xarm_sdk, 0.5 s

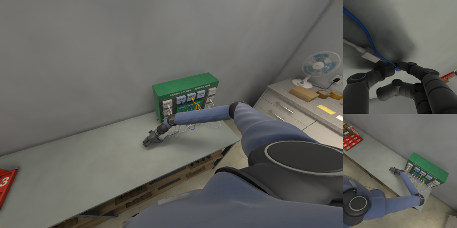R 672 -23 26, 19 64 -74, -70 62 36, 0, tips 0 -23 168, 15 2 171, -15 -25 119. Base. Head -24 47. Camera 130 -39 925, 62 -27 -73, -40 -92 0
arm.set_servo_cartesian([672.0, -22.6, 25.8, 154.0, 34.5, -147.2])
arm.set_gripper_position(0)
arm.move_thumb(0.0, -23.1, 168.3)
arm.move_index(15.2, 2.3, 171.2)
arm.move_middle(-15.2, -25.4, 119.2)
base.move(0.0, 0.0, 0.0)
head.move(-23.6, 46.9)

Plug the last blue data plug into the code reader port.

arm.set_servo_cartesian([667.1, -22.0, 37.4, 154.0, 34.5, -147.2])
arm.set_gripper_position(3)
arm.move_thumb(0.0, -9.4, 162.5)
arm.move_index(15.2, -14.7, 160.5)
arm.move_middle(-15.2, -25.4, 119.4)
base.move(0.1, 0.0, 0.0)
